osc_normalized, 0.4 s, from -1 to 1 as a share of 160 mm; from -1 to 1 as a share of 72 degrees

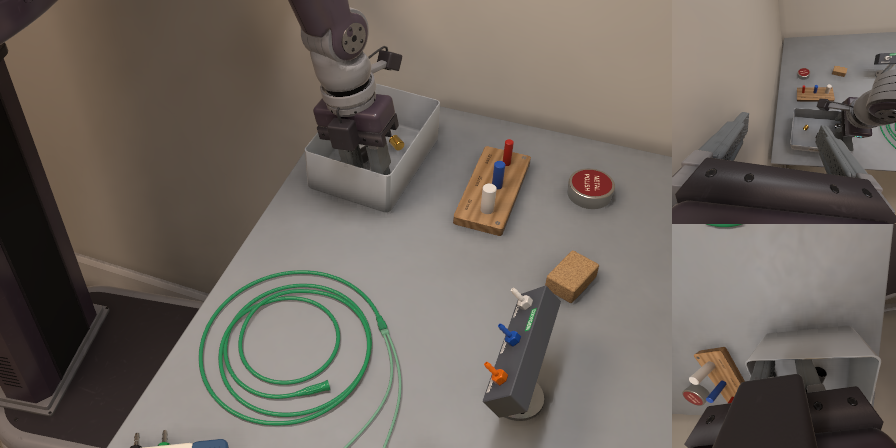R 500 -3 42, 19 -4 -98, -95 23 -19, 30. L 418 179 275, 78 -2 -63, -21 -95 -22, 94. Camera 693 -868 843, -19 68 -71, 97 23 -4

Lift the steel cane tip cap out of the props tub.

[0.013, -0.006, 0.002, 0.000, 0.000, 0.000, 0.36, 0.000, 0.000, 0.000, 0.000, 0.000, 0.000, -1.00]
